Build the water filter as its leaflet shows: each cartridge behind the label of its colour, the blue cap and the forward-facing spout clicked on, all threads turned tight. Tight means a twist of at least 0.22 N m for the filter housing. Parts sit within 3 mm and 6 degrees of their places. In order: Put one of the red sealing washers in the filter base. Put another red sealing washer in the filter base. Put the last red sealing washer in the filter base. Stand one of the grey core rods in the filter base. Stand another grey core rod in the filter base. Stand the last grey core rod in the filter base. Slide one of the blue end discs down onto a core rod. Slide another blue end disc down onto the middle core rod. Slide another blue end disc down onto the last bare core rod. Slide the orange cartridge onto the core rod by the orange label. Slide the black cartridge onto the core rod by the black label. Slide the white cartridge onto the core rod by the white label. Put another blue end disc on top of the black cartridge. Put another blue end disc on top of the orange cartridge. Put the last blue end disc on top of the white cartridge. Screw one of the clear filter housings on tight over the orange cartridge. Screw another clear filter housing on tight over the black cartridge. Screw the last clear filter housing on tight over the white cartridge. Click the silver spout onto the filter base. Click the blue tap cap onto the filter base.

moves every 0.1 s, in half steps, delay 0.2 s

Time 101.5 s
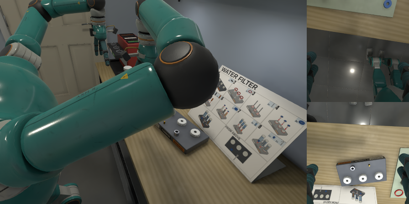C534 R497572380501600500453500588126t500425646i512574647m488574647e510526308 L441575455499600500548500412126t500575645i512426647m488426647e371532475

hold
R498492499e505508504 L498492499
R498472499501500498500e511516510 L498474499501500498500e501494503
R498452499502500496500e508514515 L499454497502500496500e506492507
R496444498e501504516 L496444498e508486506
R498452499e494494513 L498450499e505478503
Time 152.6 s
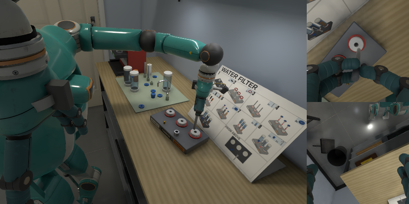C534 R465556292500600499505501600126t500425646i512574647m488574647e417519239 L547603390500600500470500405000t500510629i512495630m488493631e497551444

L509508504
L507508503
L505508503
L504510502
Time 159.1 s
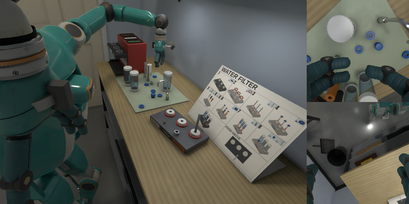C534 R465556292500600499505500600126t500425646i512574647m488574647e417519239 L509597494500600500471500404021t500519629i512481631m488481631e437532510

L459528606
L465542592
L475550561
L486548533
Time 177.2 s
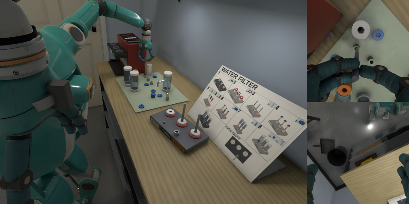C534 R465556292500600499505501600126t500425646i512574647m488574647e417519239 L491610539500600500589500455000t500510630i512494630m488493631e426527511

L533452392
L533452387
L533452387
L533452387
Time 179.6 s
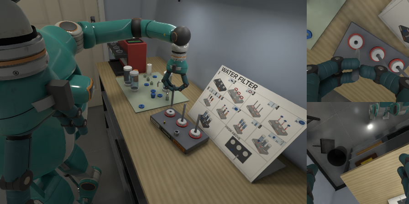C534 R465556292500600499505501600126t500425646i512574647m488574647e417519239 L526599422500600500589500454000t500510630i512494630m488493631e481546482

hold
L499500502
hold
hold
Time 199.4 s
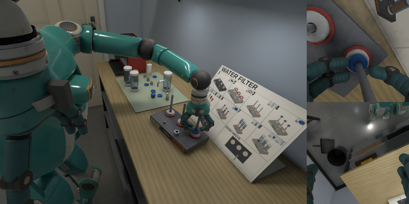C534 R465555292500600499505501600126t500425646i512574647m488574647e417519239 L549627390510599498596490473029t500525629i512478631m488480631e495561447

hold
L500496500
L500476500
L500450500
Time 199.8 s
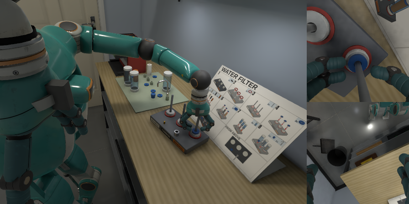C534 R465556292500600499505501600126t500425646i512574647m488574647e417519239 L549627390510599497596490473034t500527629i512475631m488475631e495561447

L500432500
L498428499
L499424502
L499422506
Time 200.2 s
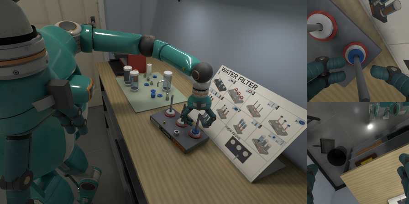C534 R465555292500600499505501600126t500425646i512574647m488574647e417519239 L549618390510599497596490473034t500527629i512475631m488475631e496556448

L495426524
L489432546t500503500i500497500m500497500
L484450576501500503500t500508503i500488506m500488506
L476464602500500504500t500512510i500488510m500488511
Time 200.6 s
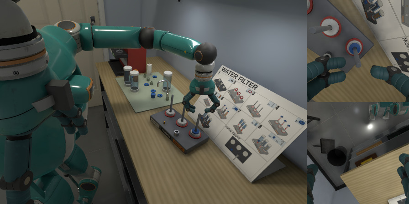C534 R465556292500600499505501600126t500425646i512574647m488574647e417519239 L549601392510599498596490473034t500527630i512475631m488475631e496548451

L474480616500498504500t500512511m500491509
L473488618500498504500t500508508i500493506m500493506
L474496616502500505500
L473498618t500503502
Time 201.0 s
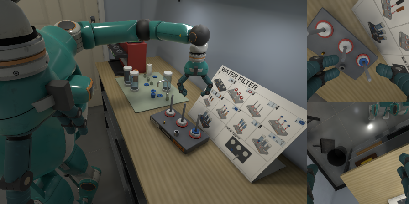C534 R465556292500600499505500600126t500425646i512574647m488574647e417519239 L544593412509600498596491473058t500538638i512463640m488463640e490544468

L473500618501500503500t500501501
L474498616500498504500t500500499
L473498618502498505500t500499499
L475498619
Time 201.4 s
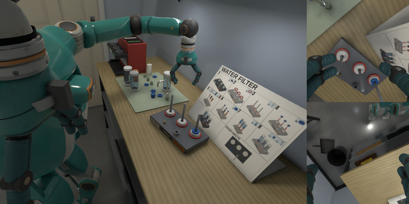C534 R465556292500600500505500600126t500425646i512574647m488574647e417519239 L538592437506600498596493473067t500543642i512459643m488459642e478542486

L475498619501500503500
L473500618500500504500
L474504616
L475510614503498504500
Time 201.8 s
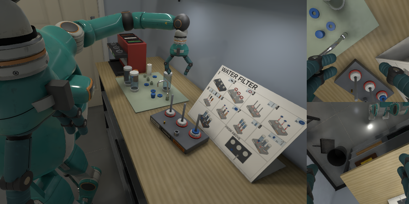C534 R465556292500600500505500600126t500425646i512574647m488574647e417519239 L533592462504600499596496474066t500542642i512459643m488459642e465540498

L476522608503498504500
L480536590
L488546558
L494546531502500501500
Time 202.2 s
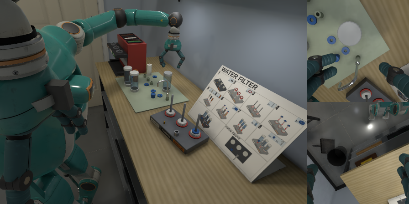C534 R465555292500600499505501600126t500425646i512574647m488574647e417519239 L527594487501600500597499474066t500542642i512459643m488459642e454538504

L497528512
L499510502
hold
hold
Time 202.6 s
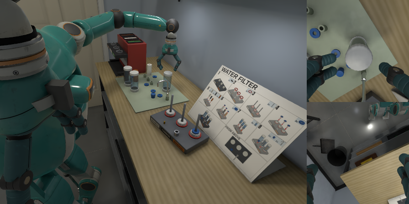C534 R465556292500600499505501600126t500425646i512574647m488574647e417519239 L525603495500600500597500474066t500542642i512459643m488459642e451540506

hold
L503522499
L504544497
L503552499
L502544501e505508498
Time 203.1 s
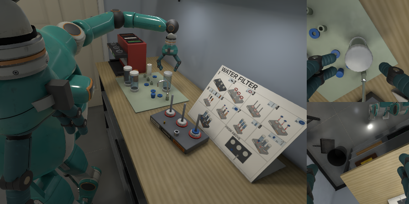C534 R465555292500600499505501600126t500425646i512574647m488574647e417519239 L525604495500600500597500474066t500542642i512459643m488459642e452541506

L500528500
hold
hold
Lt500498497i500505494m500504494
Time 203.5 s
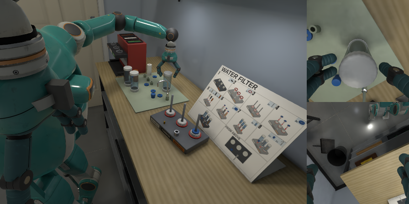C534 R465555292500600499505501600126t500425646i512574647m488574647e417519239 L526613495500600500597500474066t500542642i512459643m488459642e453543506

L500500500t500495493i500505493m500505493
Li500505493m500505493
Lt500497495i500504493m500505493
Lt500498498i500505495m500505495
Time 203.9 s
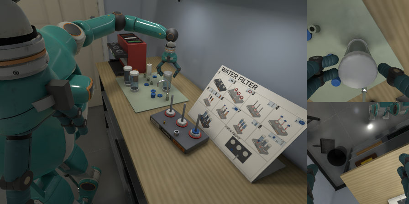C534 R465556292500600499505501600126t500425646i512574647m488574647e417519239 L526614495500600500597500474057t500539637i512464637m488464637e453543506

Lt500499498i500505496m500505496
Lt500498498i500505499m500504499
Lt500497496i500504499m500505499
Lt500498499i500500499m500505500
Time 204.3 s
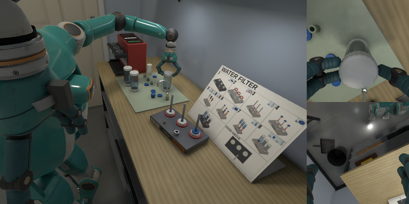C534 R465556292500600499505501600126t500425646i512574647m488574647e417519239 L526614495500600500597500474049t500536633i512469631m488470631e453543506

Lt500501502i500501499m500501500
Lt500497501i500503499m500501499
Lt500493499i500505499m500503499
Lt500490497i500506498m500505498
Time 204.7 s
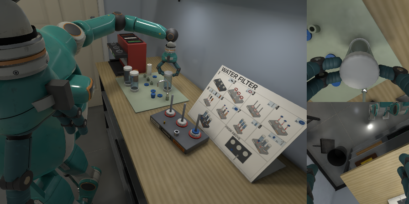C534 R465555292500600499505501600126t500425646i512574647m488574647e417519239 L526614495500600500597500474048t500537633i512470630m488472631e453543506

L500496500
L500492500t500492496i500507498m500506498
L500486500t500492497
L500484500
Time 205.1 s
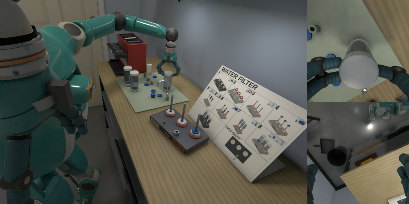C534 R465556292500600499505501600126t500425646i512574647m488574647e417519239 L526613495500600500597500474045t500534632i512471630m488472630e453543506

L500488500
hold
L500498500
hold
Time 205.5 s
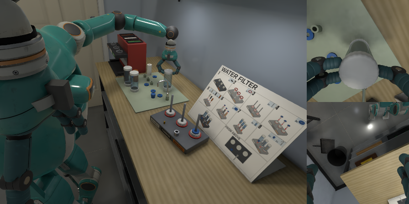C534 R465556292500600499505501600126t500425646i512574647m488574647e417519239 L526611495500600500597500474045t500534632i512471630m488472630e452542506

L502496501
L508486511
L518478522
L521484525500502500500
L518500524
L512516517
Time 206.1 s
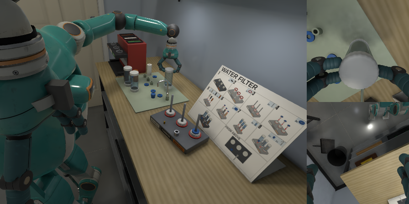C534 R465555292500600499505501600126t500425646i512574647m488574647e417519239 L527608497500600500597500474045t500534632i512471630m488472630e454542505

L506528507
L501522503
hold
hold
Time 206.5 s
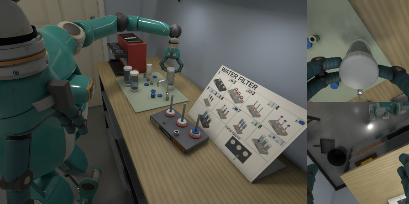C534 R465556292500600499505501600126t500425646i512574647m488574647e417519239 L530611500500600500596500474045t500534632i512471630m488472630e456544504

hold
L500502500
L500506500
L501510498
L501510498
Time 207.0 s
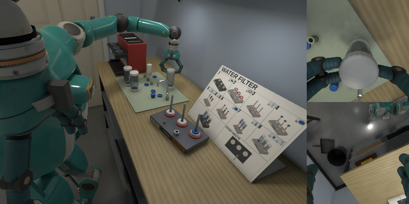C534 R465555292500600499505501600126t500425646i512574647m488574647e417519239 L530612501500600500596500474045t500534632i512471630m488472630e456545504

L500510500
L500510500
L500498500
hold
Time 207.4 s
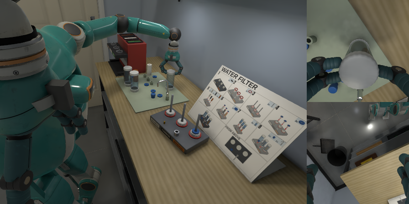C534 R465556292500600499505501600126t500425646i512574647m488574647e417519239 L530614500500600500596500474045t500534632i512471630m488472630e456545504

hold
L500500500
hold
hold
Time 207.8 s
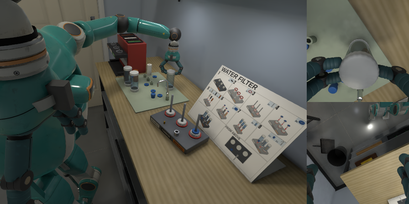C534 R465556292500600499505501600126t500425646i512574647m488574647e417519239 L530614501500600500596500474045t500534632i512471630m488473630e456545504

Lt500494498i500506499m500504500
Lt500498500i500502500m500502500
Lt500501501i500499500m500499500
Lt500501502i500498500m500498500
Lt500503505i500497502m500497500
Lt500503506i500496504m500496502
Lt500505506i500494507m500493507
Li500495506m500493507
Lt500500499
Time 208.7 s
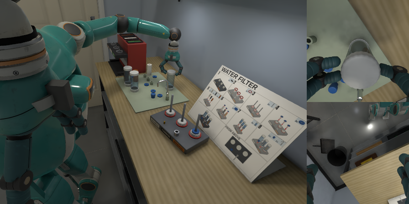C534 R465556292500600499505501600126t500425646i512574647m488574647e417519239 L530614501500600500596500474054t500539638i512467633m488469632e456545504

hold
Lt500499498
Lt500499498
L500496500t500499499
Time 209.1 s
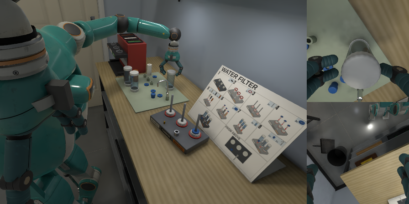C534 R465556292500600499505501600126t500425646i512574647m488574647e417519239 L530614501500600500596500474060t500540638i512462638m488462638e456545504

L500476500
L499450497
L494440490500502500500
L485446480500504500500t500498498i500503495m500503495
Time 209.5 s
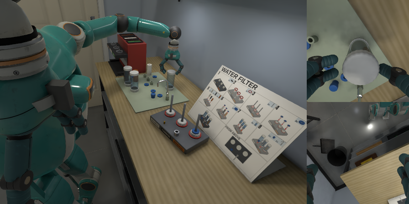C534 R465556292500600499505501600126t500425646i512574647m488574647e417519239 L530610500500600500596500474059t500539637i512462638m488462638e456545504

L474474461500506500500t500489492i500511492m500510493
L462510444499508502500t500495498i500502500m500502500
L453548431499512502500t500502500i500501497m500501497
L451572426500512500500t500497497i500502497m500502497
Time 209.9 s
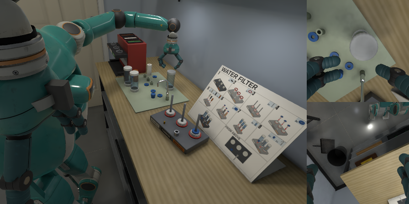C534 R465556292500600499505501600126t500425646i512574647m488574647e417519239 L526602494501600500595500470047t500533633i512469633m488468633e453540505

L456592435500510500500t500500496i500502496m500503496
L468598452497508501500t500498496i500503498m500503498
L482588472497506501500t500499499i500503500m500503500
L493566488t500498500
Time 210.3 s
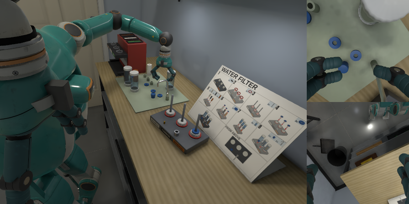C534 R465556292500600499505501600126t500425646i512574647m488574647e417519239 L516619480500600501593500463044t500532630i512470631m488470631e449542507

L497538496t500497500
hold
Lt500498500
hold
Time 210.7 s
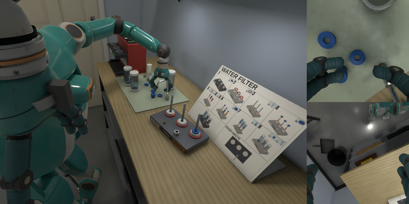C534 R465555292500600499505501600126t500425646i512574647m488574647e417519239 L515631477500600500592500461040t500530629i512473631m488473631e451548507

hold
L500504500
L500510500
L500512500
L502512501
L500512500
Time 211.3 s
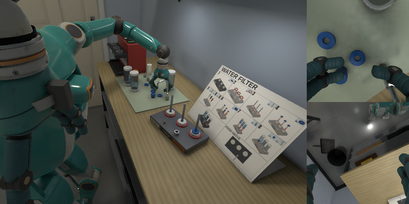C534 R465556292500600499505501600126t500425646i512574647m488574647e417519239 L515631477500600500592500461038t500528629i512473631m488473631e451548507

L500512500
L500512500
L499512502
L499512502
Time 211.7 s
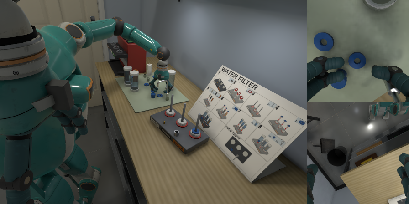C534 R465556292500600499505501600126t500425646i512574647m488574647e417519239 L515634477500600500592500461038t500528629i512473631m488473631e451550507

L500510500
L500508500
hold
L500500500
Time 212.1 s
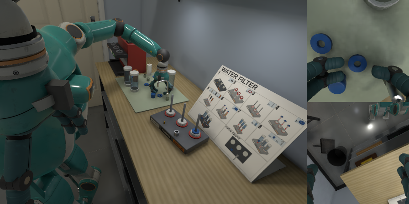C534 R465556292500600499505501600126t500425646i512574647m488574647e417519239 L515636478500600500592500461038t500528629i512473631m488473631e452551506

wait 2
L499502497
L499506497
L499510497
L499510497
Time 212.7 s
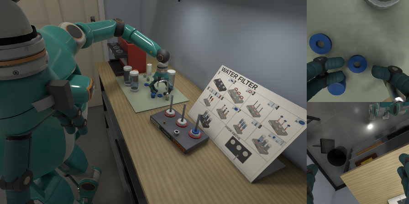C534 R465556292500600499505501600126t500425646i512574647m488574647e417519239 L515637477500600500592500461038t500528629i512473631m488473631e452551506

L501510498
L500510500
L500510500
L500510500
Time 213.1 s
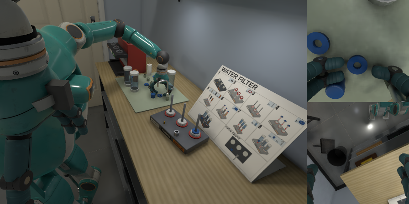C534 R465556292500600499505501600126t500425646i512574647m488574647e417519239 L515639477500600500592500461038t500528629i512473631m488473631e452552506

L500510500
L500508500e503496499
L500500500
hold
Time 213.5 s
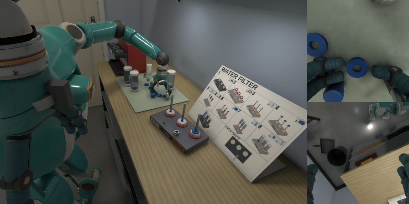C534 R465555292500600499505501600126t500425646i512574647m488574647e417519239 L515641477500600500592500461038t500528629i512473630m488473630e452553506

hold
hold
Li500499500
hold
L500500500t500496500i500505500m500505500e497506501
